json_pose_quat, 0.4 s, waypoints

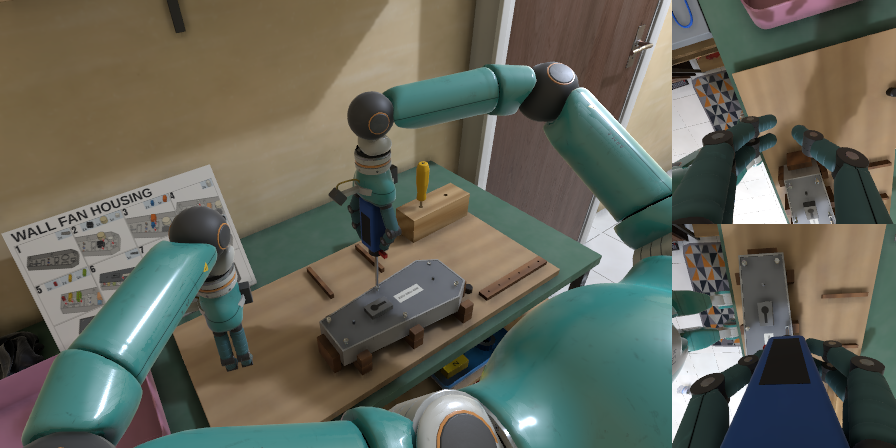R 456 36 229, -3 0 -100, 100 0 -3, 36, tips 0 -23 145, 12 29 146, -12 30 146. L 416 337 174, 0 0 -100, 95 -30 0, 16, tips 0 17 146, 12 -16 147, -12 -15 146. Base. Camera -51 397 736, 70 -38 -60, -53 -85 -7
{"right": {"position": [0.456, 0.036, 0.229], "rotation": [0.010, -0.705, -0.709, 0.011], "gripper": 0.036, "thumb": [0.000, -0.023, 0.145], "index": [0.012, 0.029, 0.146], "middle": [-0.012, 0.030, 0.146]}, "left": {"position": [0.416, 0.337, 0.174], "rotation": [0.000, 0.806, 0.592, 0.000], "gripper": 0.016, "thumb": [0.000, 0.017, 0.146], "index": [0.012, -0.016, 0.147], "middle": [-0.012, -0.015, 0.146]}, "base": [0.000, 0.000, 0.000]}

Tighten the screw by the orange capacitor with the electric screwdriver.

{"right": {"position": [0.456, 0.035, 0.219], "rotation": [0.006, -0.704, -0.710, 0.011], "gripper": 0.021, "thumb": [0.000, 0.007, 0.131], "index": [0.012, 0.012, 0.141], "middle": [-0.012, 0.011, 0.141]}, "left": {"position": [0.415, 0.337, 0.174], "rotation": [0.000, 0.803, 0.595, 0.002], "gripper": 0.017}}
